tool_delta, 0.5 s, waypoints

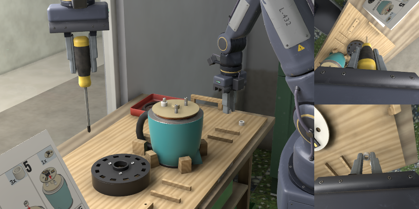R 223 591 1411, 0 100 0, 75 0 66, 17. L -151 274 885, 1 100 -1, -99 1 -11, 29. Base. Camera 652, -1 38 93, 100 2 0

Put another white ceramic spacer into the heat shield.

R498491383500500500494 L500500500500500500471 B500500500
